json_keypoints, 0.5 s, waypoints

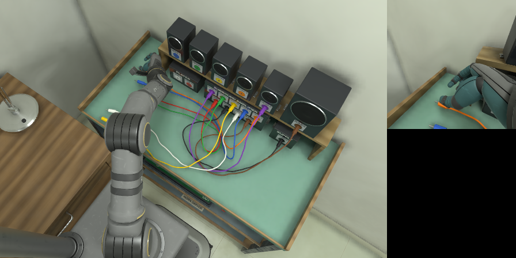R 556 364 90, -5 71 -71, 99 13 7, 13, tips 13 21 104, 13 58 105, 6 36 62. Base. Camera 111 -148 1062, 32 21 -92, 56 -83 0
{"arm": {"points": [561.9, 279.5, 175.1, 539.9, 362.0, 89.2, 572.9, 366.4, 91.3], "thumb": [12.9, 21.0, 104.4], "index": [12.9, 57.8, 105.2], "middle": [5.5, 36.1, 62.5]}, "base": [0.0, 0.0, 0.000]}

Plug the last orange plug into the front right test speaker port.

{"arm": {"points": [572.6, 291.8, 92.6, 552.5, 384.4, 17.2, 585.9, 385.0, 16.4], "thumb": [12.6, 21.0, 104.2], "index": [13.0, 57.7, 105.3], "middle": [5.5, 36.1, 62.6]}, "base": [0.1, 0.0, 0.000]}
